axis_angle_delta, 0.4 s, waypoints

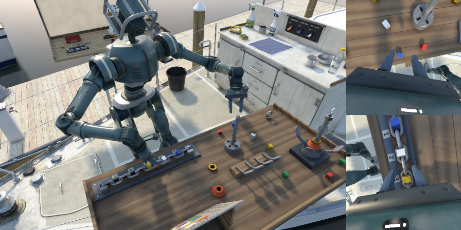R 484 -259 77, 11 39 -91, 97 -25 0, 46. L 565 265 119, 33 -25 -91, -61 -79 0, 46. Base. Camera 1070 -621 913, -58 50 -64, 67 74 -3

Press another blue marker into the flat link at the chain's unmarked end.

right position: 2.6 16.1 1.7; rotation: 0.11 -0.04 -0.99 11.7
left position: 0.0 0.0 0.0
